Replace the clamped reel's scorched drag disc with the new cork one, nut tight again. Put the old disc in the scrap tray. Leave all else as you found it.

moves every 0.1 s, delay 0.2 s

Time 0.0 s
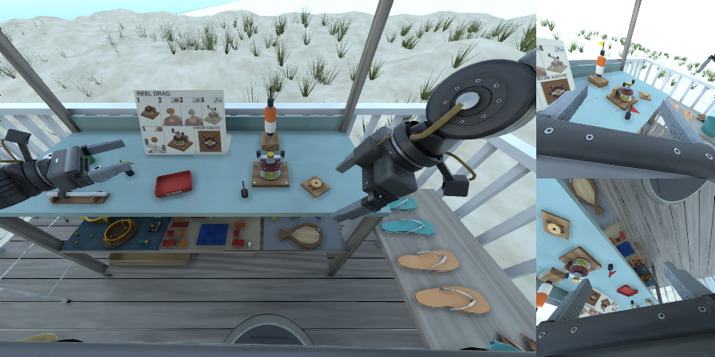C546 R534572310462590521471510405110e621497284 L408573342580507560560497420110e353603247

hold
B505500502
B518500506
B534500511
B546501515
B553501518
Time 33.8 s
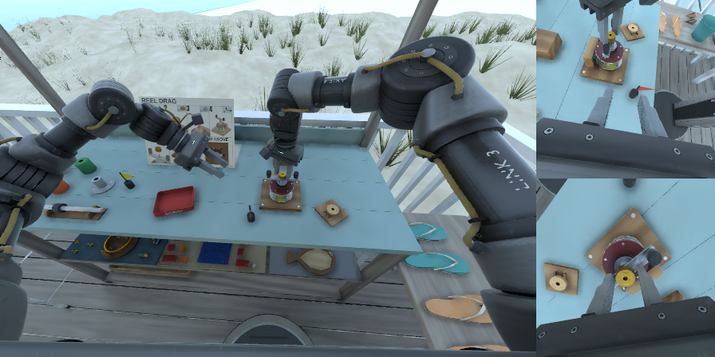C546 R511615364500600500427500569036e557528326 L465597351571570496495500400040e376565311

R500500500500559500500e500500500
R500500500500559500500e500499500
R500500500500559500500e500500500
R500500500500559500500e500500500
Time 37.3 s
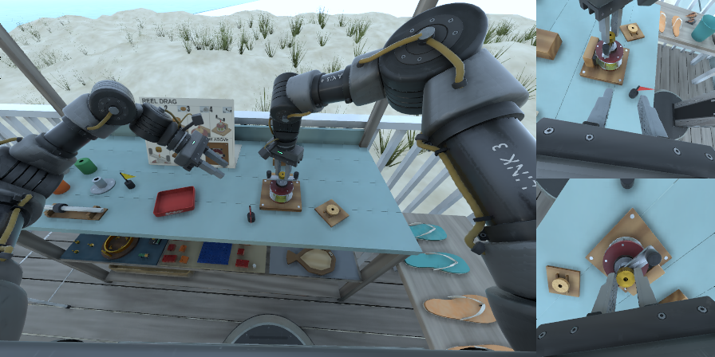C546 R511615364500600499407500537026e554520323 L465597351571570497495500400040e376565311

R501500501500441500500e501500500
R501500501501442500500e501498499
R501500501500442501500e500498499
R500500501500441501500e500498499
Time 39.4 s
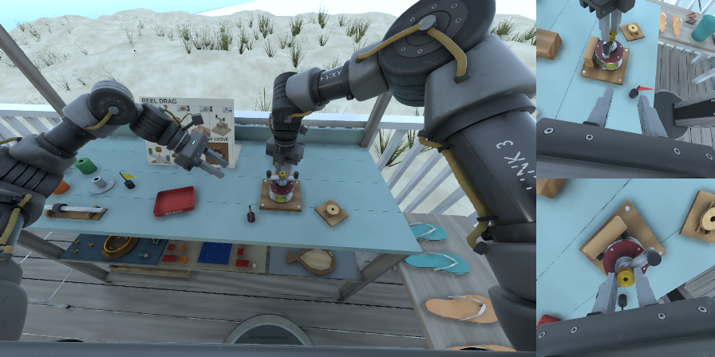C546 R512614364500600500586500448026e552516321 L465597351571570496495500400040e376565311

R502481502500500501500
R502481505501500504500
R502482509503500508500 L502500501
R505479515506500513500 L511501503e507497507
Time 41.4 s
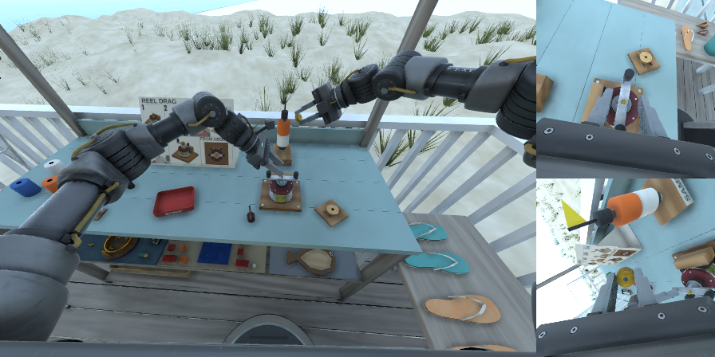C546 R525578400425558532548580465026e604529317 L510608364570571495494500400040e414566329

R500500499
hold
hold
L503507500500500500496
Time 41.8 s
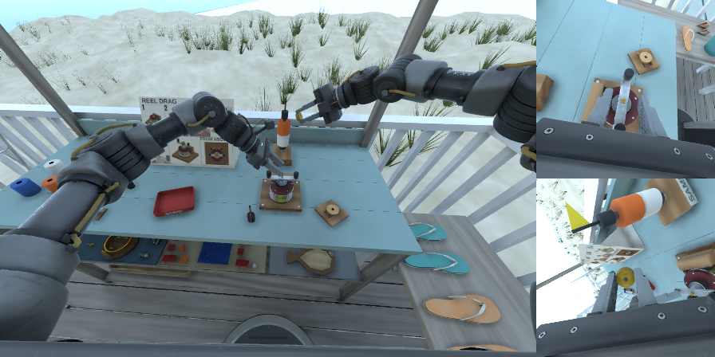C546 R526578400425558532547581465026e604530317 L510608364571571496494500400040e414566329

L505514499500500500494
L506517499
L505515499
L503512499
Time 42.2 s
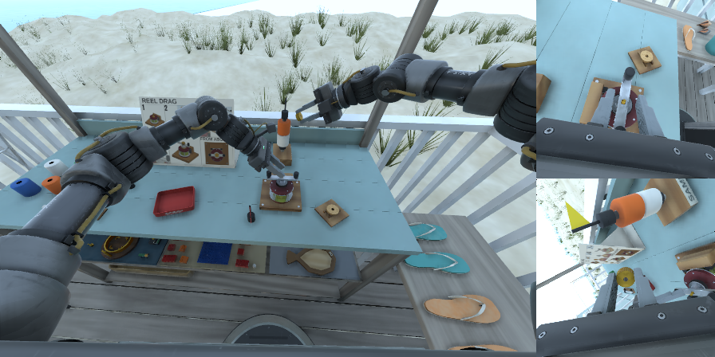C546 R526578400425558532547581465026e604530317 L512612364571571496494500400034e415568329

L502509499
L501505500
L500503500
hold
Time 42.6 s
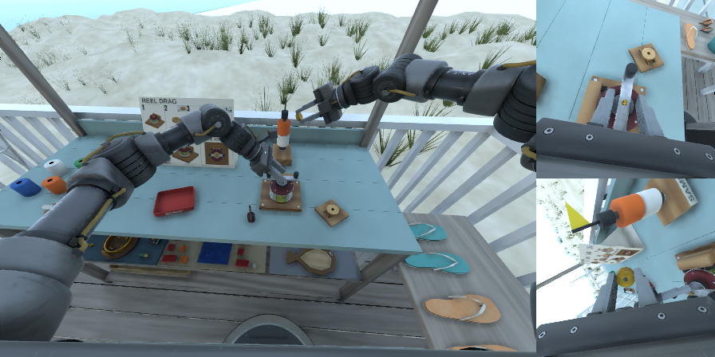C546 R526578400425558532547581465026e604530317 L513616364571571496494500400034e416571329

L500500500500500500476
L500500500
hold
hold
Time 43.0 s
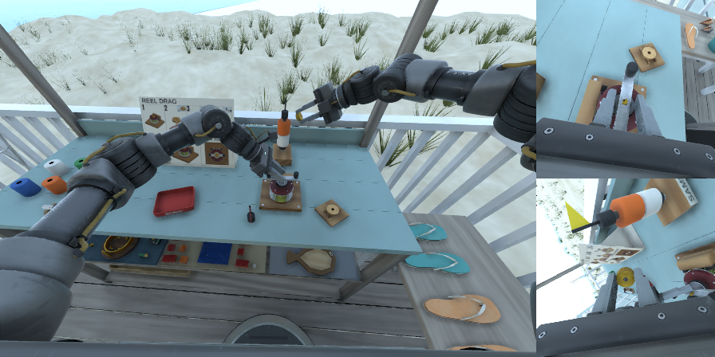C546 R526578400425558532547581465026e604530317 L513616364571571496494500400023e416571328

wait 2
L500491500
L499481500
L497474498
L493477495
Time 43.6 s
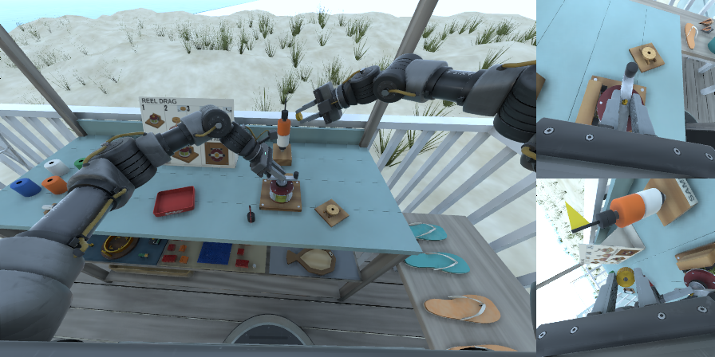C546 R526578400425558532547581465026e604530317 L513614364571571496494500400017e416569329

L482485488
L470496483
L459508484
L452517490
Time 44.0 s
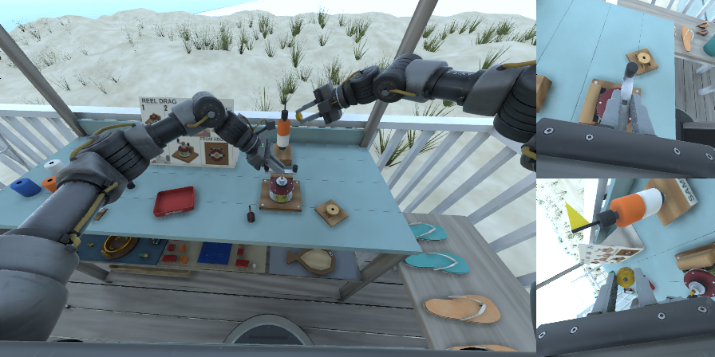C546 R525578400425558532547581465026e604530317 L508607361570571496494500400017e408567327

L450525498
L452528505
L454531511
L456532515
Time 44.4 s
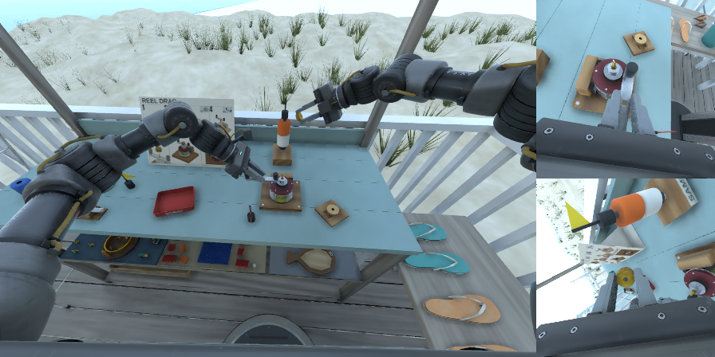C546 R526578400425558532547581465026e605530318 L490614358571571496494500400017e393572320

L459533520
L464533525
L472533530
L479533531
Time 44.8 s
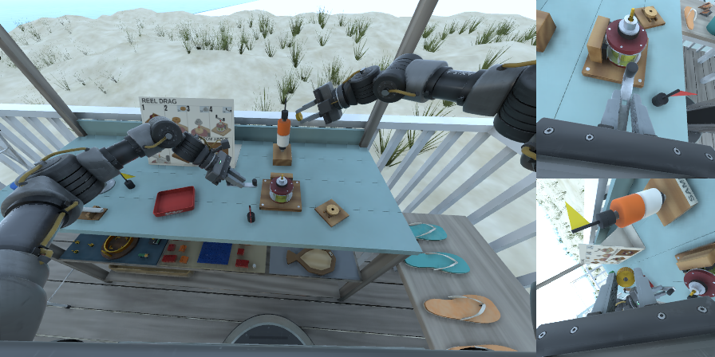C546 R526578400425558532547581465026e605530317 L474625363571570495494500400017e388575317

L487530523
L493526513
L497519504
L499511501
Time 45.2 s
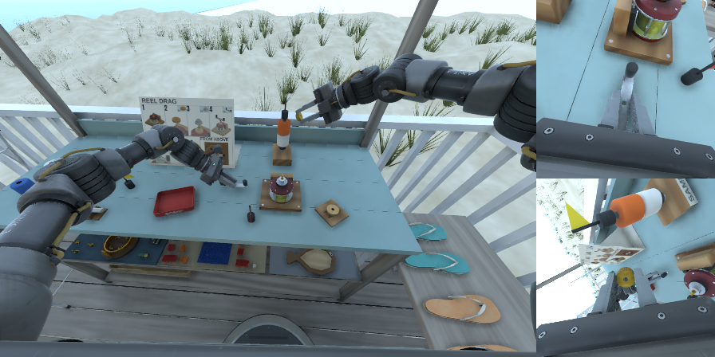C546 R526578400425558532547581465026e604529317 L465638374571570495494499400017e393576320

L500506500
L501503500500500500519
hold
hold
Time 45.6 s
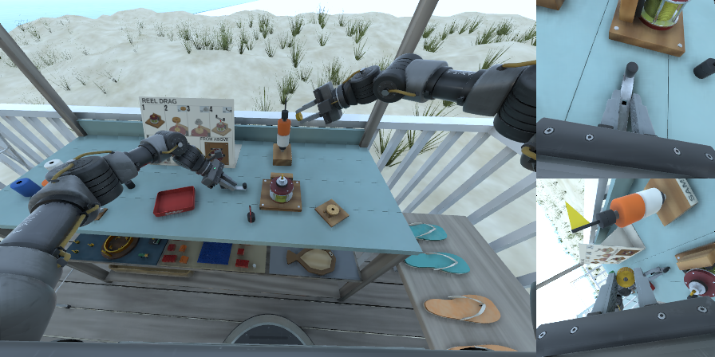C546 R526578400425558532547581465026e605530317 L464644375571571496494500400017e396578321

hold
hold
hold
hold
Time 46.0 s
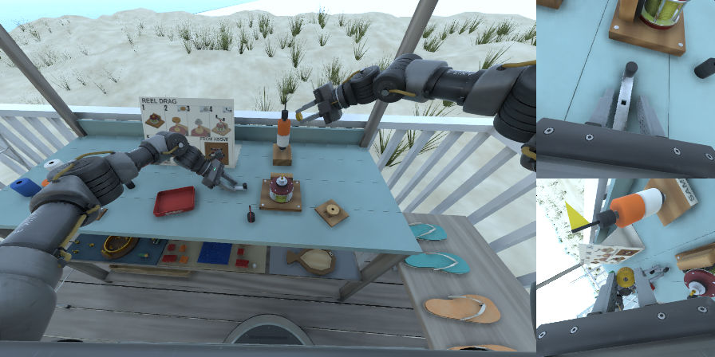C546 R526578400425558532547581465026e604530317 L464644375571571495494500400036e396578320

hold
L500489500
L501477499
L507466498500496499500
L515464495501492498503
L526464491501488497500
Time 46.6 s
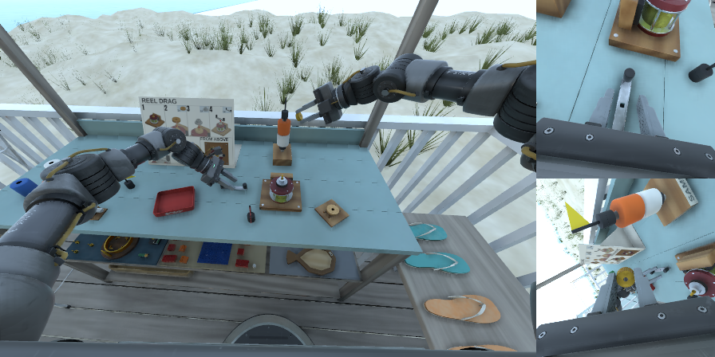C546 R526578400425558532547581465026e604530317 L465637375571570497496500400036e393576320

L535467489501485496500
L538472488501483496500
L536477489501482495500
L536479488501481495500
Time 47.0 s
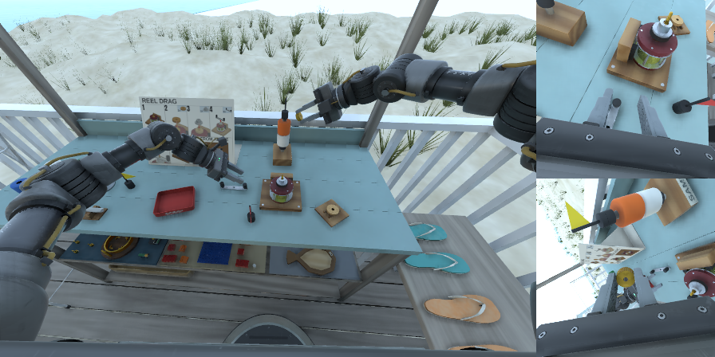C546 R526578400425558532547581465026e605530318 L476625372573568510512501401039e388577316

L537479488501481495503
L536480488502482495500
L535483489502482495504
L536487488501483496500
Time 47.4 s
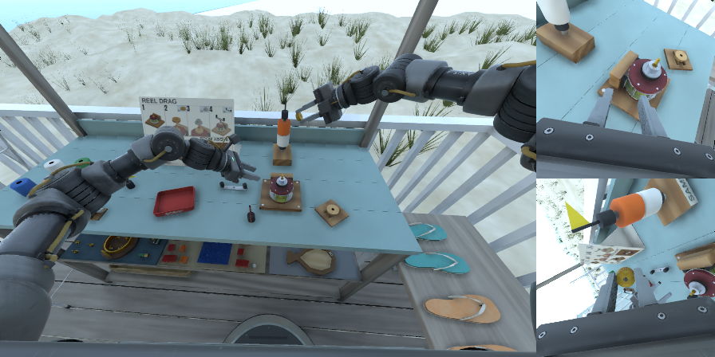C546 R526578400425558532547581465026e605530318 L492615367571562532540501408042e389584316

L538490488501485496500
L534498492501489497500
L526506499501493499500
L518514505500497500497
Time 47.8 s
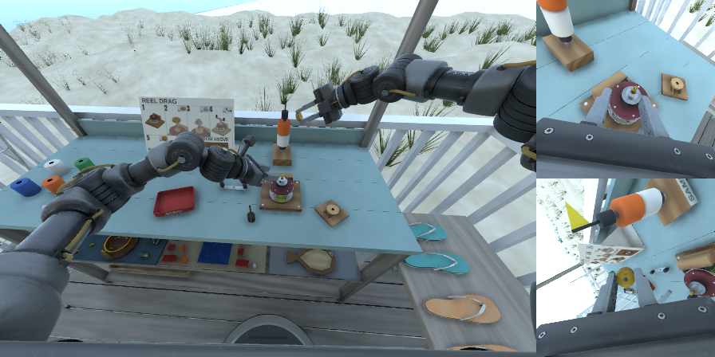C546 R525578400425558532547581465026e604530317 L506612363566558547558500419043e400587320

L513517507500499500496
L508516506
L504511503
L501507501
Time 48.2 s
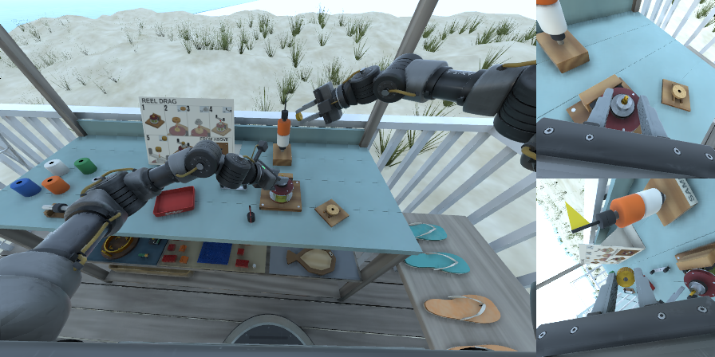C546 R526578400425558532547581465026e604530317 L512617365565558549561500420039e406591320

hold
hold
hold
L500500499500500500476
hold
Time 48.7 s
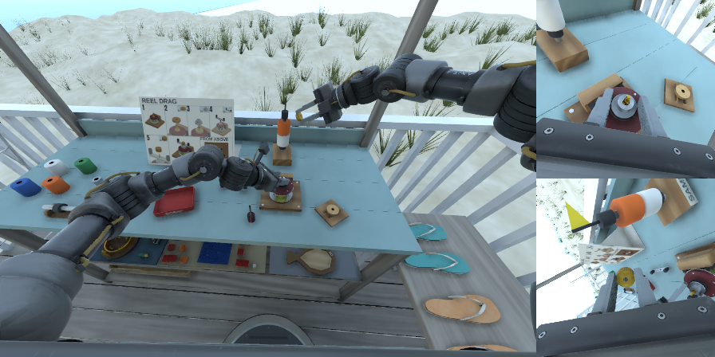C546 R526578400425558532547581465026e604530317 L512619365565558550561500420039e406592320

hold
L500500500
hold
hold
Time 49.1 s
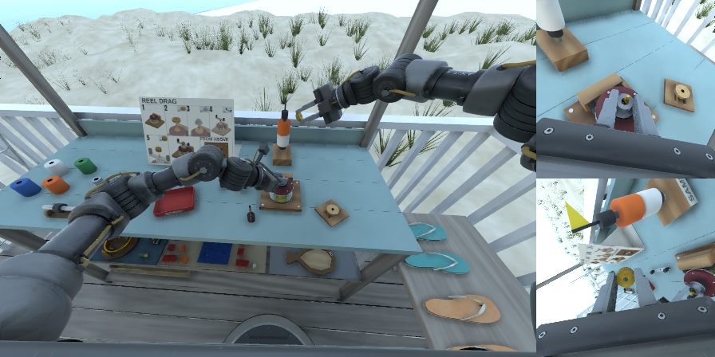C546 R526578400425558532547581465026e604530317 L512619365565558550561500420023e406592320

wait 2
L500490500
L500480500
L500473500
L499473501
L494476505
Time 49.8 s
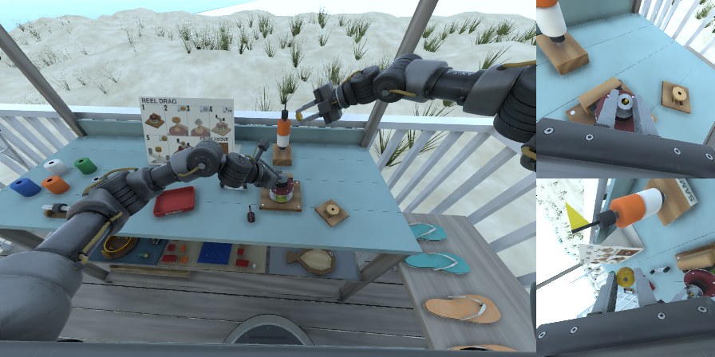C546 R525578400425558532547581465026e604530317 L512613365565558550561500420023e407588321

L486481511
L473494517500499500500
L461505521500498499500
L453518514500498499500
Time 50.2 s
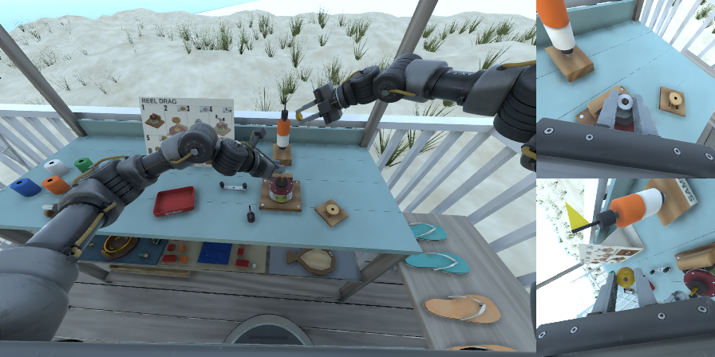C546 R525578400425558532547581465026e604530317 L509606368565558550561500420023e405583323

L449526506500498500500
L450532496500497500500
L453534490500497500500
L457536483
